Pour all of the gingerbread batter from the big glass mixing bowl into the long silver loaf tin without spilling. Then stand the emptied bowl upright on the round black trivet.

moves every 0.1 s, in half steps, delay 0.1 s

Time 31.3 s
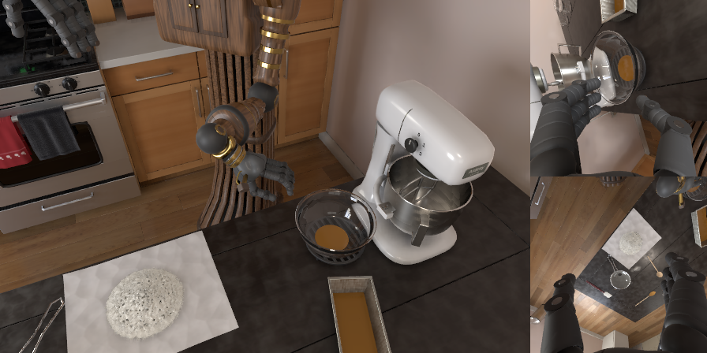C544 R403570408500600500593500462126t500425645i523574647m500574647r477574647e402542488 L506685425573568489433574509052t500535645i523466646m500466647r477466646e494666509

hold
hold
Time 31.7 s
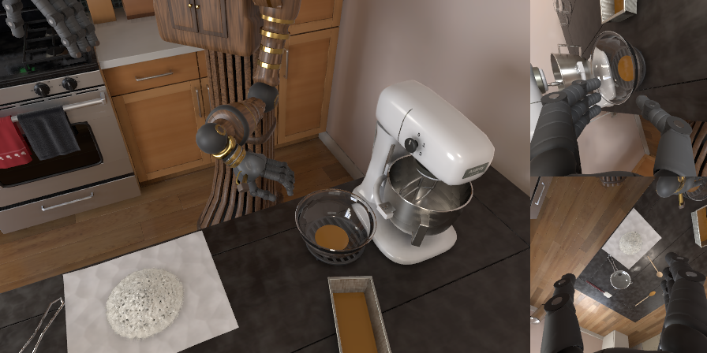C544 R403570408500600500593500462126t500425645i523574647m500574647r477574647e402542488 L505685425573568489433574509052t500535645i523466646m500466647r477466646e494666509

hold
hold
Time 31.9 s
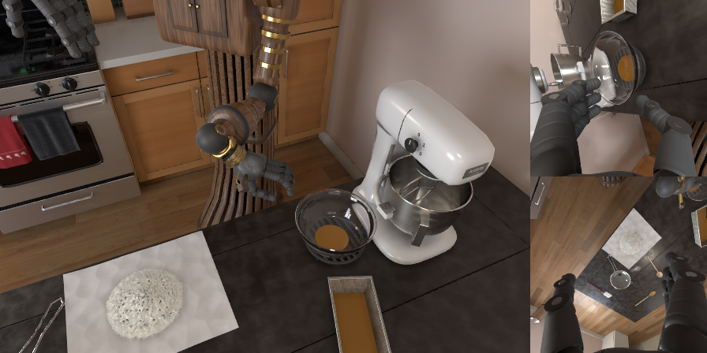C544 R403570408500600500593500462126t500425645i523574647m500574647r477574647e402542488 L506685425573568488433574509052t500535645i523466646m500466647r477466646e494666509

hold
hold
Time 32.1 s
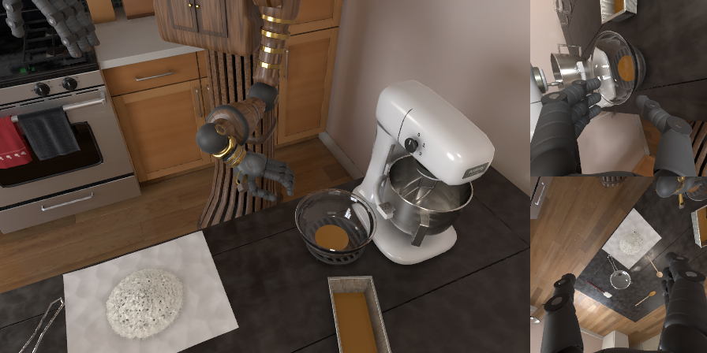C544 R403570408500600500593500462126t500425645i523574647m500574647r477574647e402542488 L506685425573568488433574509052t500535645i523466646m500466647r477466646e494666509

hold
hold
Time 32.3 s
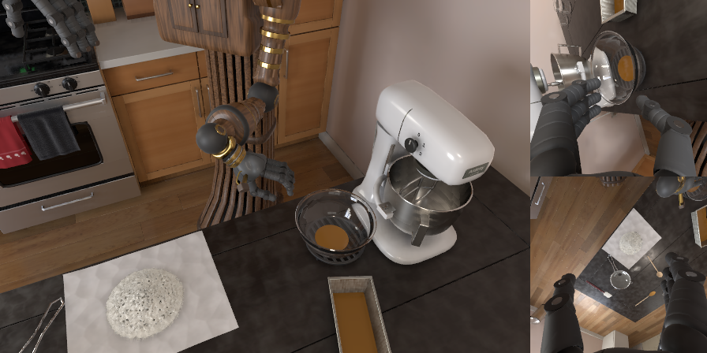C544 R403570408500600500593500462126t500425645i523574647m500574647r477574647e402542488 L506685425573568488433574509052t500535645i523466646m500466647r477466646e494666509

hold
hold
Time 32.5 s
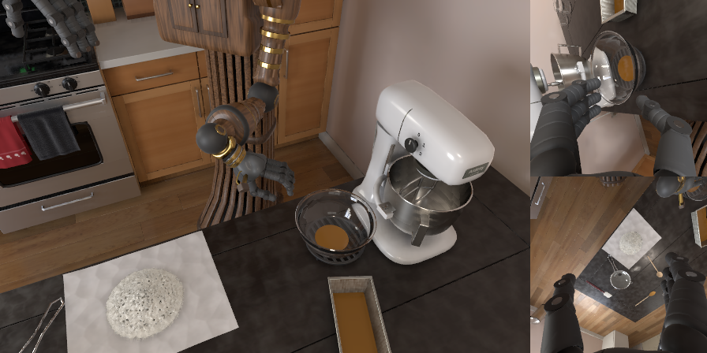C544 R403570408500600500593500462126t500425645i523574647m500574647r477574647e402542488 L506685425573568488433574509052t500535645i523466646m500466647r477466646e494666509

done
